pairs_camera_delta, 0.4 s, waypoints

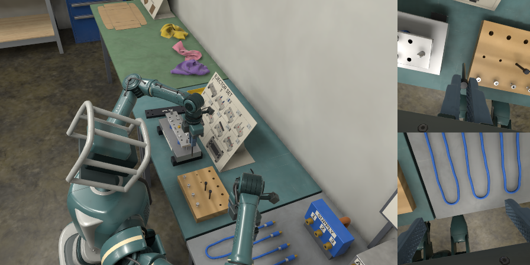R 131 293 1003, -5 73 69, 40 64 -65, 110. L -26 41 1343, -4 74 68, 38 64 -67, 10. Base. Camera 1140, 5 -73 -68

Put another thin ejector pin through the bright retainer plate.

R: position x=+0 y=+0 z=+0 | L: position x=-60 y=-131 z=+54 rotation rx=+0.2 ry=-0.2 rz=+0.1 grip=-10 | base forward=+0 left=+0 turn_left=+0.0
